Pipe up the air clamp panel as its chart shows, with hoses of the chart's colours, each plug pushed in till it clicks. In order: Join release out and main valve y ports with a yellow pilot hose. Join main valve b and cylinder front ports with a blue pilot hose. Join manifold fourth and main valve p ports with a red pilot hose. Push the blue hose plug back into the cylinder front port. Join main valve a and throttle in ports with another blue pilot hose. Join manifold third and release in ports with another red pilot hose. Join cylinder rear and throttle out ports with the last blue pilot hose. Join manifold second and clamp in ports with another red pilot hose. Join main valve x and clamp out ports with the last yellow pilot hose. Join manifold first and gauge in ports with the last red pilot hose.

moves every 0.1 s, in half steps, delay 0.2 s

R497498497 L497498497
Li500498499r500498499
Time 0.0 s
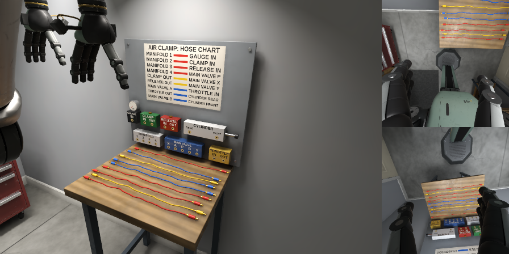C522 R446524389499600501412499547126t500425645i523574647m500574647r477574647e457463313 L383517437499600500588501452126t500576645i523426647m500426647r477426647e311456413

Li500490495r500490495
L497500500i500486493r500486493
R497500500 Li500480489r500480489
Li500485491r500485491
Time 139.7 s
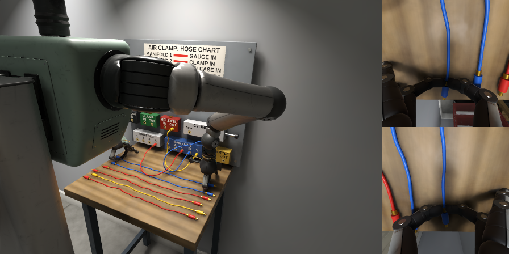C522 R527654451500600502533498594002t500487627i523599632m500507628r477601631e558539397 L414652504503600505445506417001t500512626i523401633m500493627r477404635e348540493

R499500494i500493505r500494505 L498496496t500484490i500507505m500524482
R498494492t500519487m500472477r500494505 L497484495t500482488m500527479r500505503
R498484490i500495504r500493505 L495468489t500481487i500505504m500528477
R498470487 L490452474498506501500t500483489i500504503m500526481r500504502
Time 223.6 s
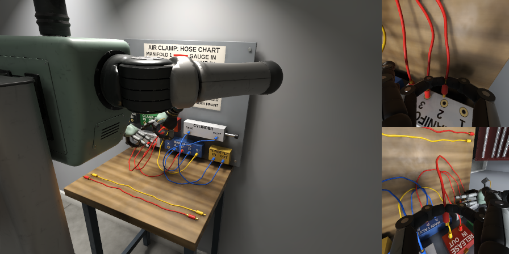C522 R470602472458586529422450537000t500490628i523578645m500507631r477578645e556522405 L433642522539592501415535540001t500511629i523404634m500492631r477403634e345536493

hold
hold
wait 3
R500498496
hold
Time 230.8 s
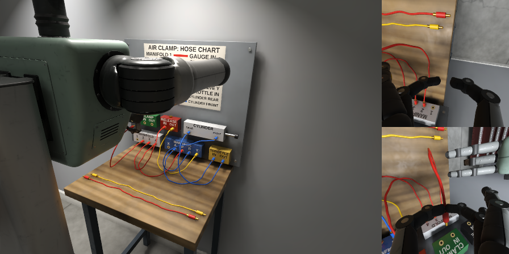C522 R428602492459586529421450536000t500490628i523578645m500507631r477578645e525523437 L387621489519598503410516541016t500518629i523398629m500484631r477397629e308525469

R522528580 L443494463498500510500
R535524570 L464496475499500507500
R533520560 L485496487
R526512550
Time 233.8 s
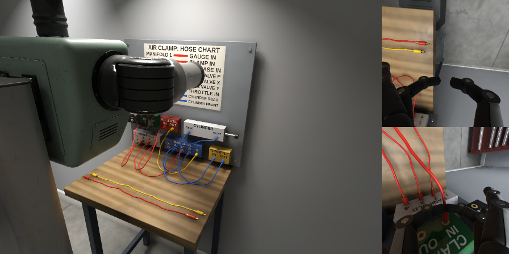C522 R437611529458586528421450536000t500490629i523582643m500507631r477581643e504528446 L370620479510599503409508542016t500518629i523398629m500484631r477397629e297525455

R524484533t500511493i500504498m500483489r500504498
R526482532m500483488r500503498
R525482530t500512492m500483487
R520488519t500514491m500482486
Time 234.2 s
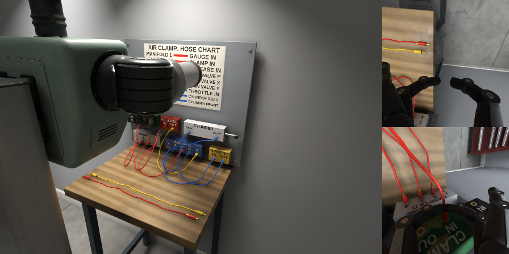C522 R437610530458587527421450536000t500489630i523588640m500506631r477588640e502528446 L370620478510599503409508542016t500518629i523398629m500484631r477397629e297525455

R512494507
R508498498t500515490m500480485r500499501
R505500491
R502500490m500478483r500498501
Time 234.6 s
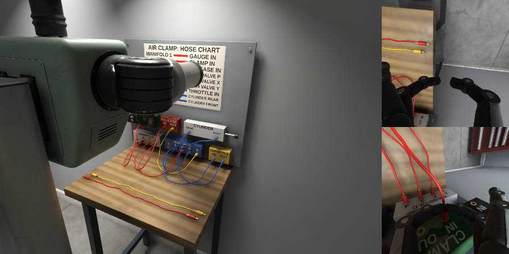C522 R437610529458586528421450536000t500489630i523589640m500506632r477589639e504528446 L370620479510599503409508542016t500518629i523398629m500484631r477397629e298525455

R503498492t500515489i500499500m500477482 L499498494
hold
Rt500516488i500498501m500476480r500499501
hold
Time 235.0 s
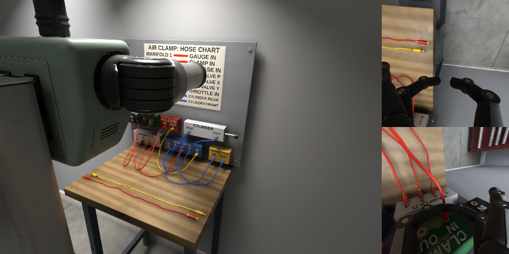C522 R437611529459586529421450536000t500489630i523588640m500506632r477587640e506528446 L370621479510599503409508542016t500518629i523398629m500484631r477397629e297525455

Rt500511491i500503498m500483486r500503498
R504498494t500501496i500511493m500497494r500510493
Rt500494499i500513491m500508498r500513491
Rt500492500i500512491m500510499r500512491
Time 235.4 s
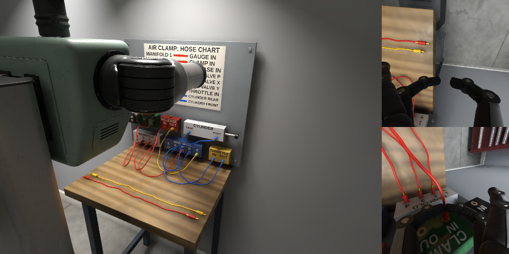C522 R438611529459586529421450536000t500489630i523588640m500507632r477588640e506528446 L370621479510599503409508542016t500518629i523398629m500484631r477397629e297525454

Rm500510500r500507494
Rt500496500m500505501
R499498498t500499500m500501501r500502498
R500496496m500499500r500504497
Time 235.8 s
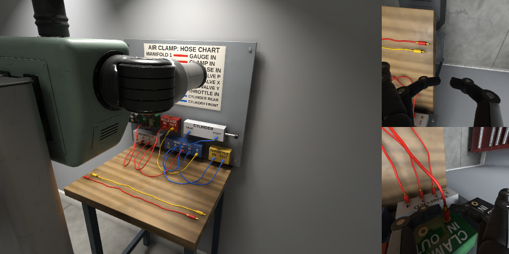C522 R438611529459586529421450536016t500483629i523602630m500516630r477601631e506528445 L370620479510599503409508542016t500518629i523398629m500484631r477397629e297525454

R506484488m500499500
R508472479r500502498
R493468457e526476494
R475468437e529482491
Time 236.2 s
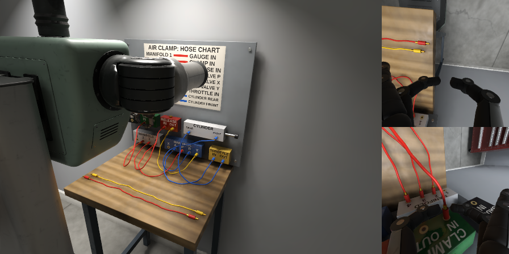C522 R438609528459586530421450536016t500482629i523602629m500516631r477603629e507527445 L370621479510599503409508542016t500518629i523398629m500484631r477397629e297525454

R458472420e525490493
R452482412e519496493
R451488406
R463496403
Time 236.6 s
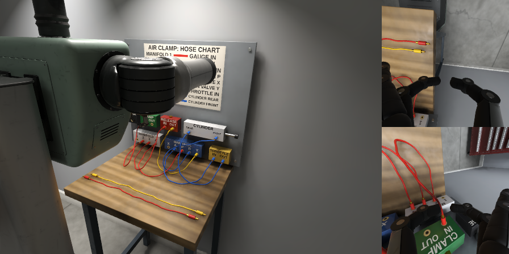C522 R432603514459586530421450536016t500482629i523603629m500516631r477603629e514524443 L370620479510599503409508542016t500518629i523398629m500484631r477397629e297525454

R492500400499500498500
R527504403497500495500e543496478
R556506412497498493500e556492469
R572508422497498493500e562492462
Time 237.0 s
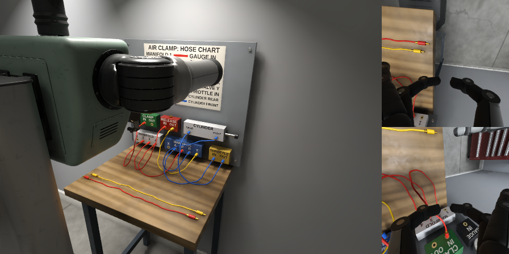C522 R427602493460587529421451537016t500482629i523603629m500516631r477603629e520524440 L370621479510599503409508542016t500518629i523398629m500484631r477397629e297525454

R579508428496500495500e566492453
R578508430495500494500
R581510428497500493500
R579508429497500493500
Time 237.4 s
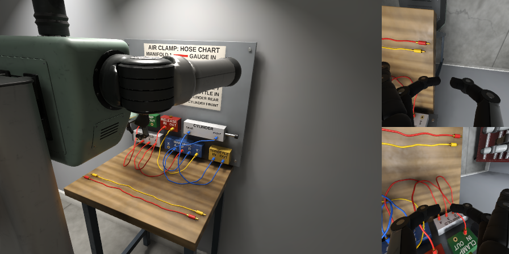C522 R442604477464589527419455538016t500482629i523603629m500516631r477603629e533522431 L370620479510599503409508542016t500518629i523398629m500484631r477397629e297525454

R579508429497500493500 L506500493
R581510429497500493500e555492434 L511502490
R578510430495500494500 L518506487
R579508429495500494500 L523510483
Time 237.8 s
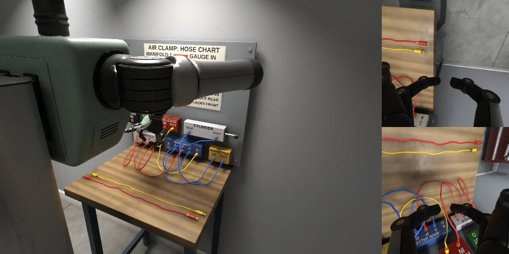C522 R460606462469592525416461539016t500482629i523603629m500516631r477603629e547522418 L371621478510599503409508542016t500518629i523398629m500484631r477397629e297525455

R579510429497500493500 L531512477502500499500
R578510430497500493500 L536514474
R579516428496500491500e536498412 L541516470501500497500
R576520427496500491500e532500408 L543518469
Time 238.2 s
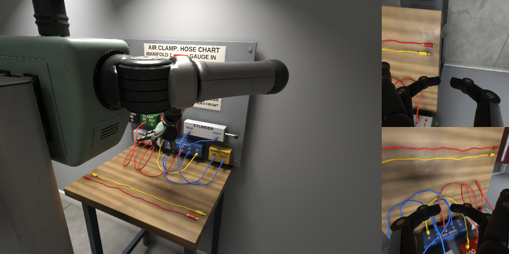C522 R477609447473594523415466539016t500482629i523603629m500516631r477603629e558521401 L377623475510599503409508542016t500518629i523398629m500484631r477397629e300526459

R571526429496500491500e524506411 L543516469
R570534427493500490500 L545518468501502497500e546506551
R564540430495500489500 L540520472
R560544430494500487500 L535522477
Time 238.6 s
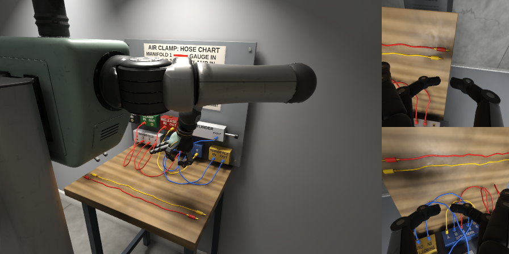C522 R493614432479596520413473540016t500482629i523603629m500516631r477603629e565522380 L386628468511599504410509542016t500518629i523398629m500484631r477397629e308528469

R559550428494500487500 L526530476
R556552432494500487500 L521532483
R550554437495500489500 L511532490
R546558443495500489500 L504534494
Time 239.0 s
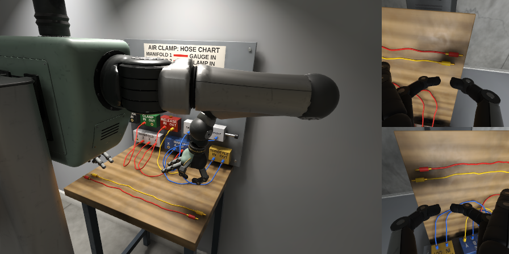C522 R507624417488598516411482541016t500482629i523603629m500516631r477603629e567526361 L393633464512599504410509542016t500518629i523398629m500484631r477397629e318530478

R530560461497500493500 L500532496
R515562480498500496500 L497530499
R506554493 L498522501
R499544498 L498516501
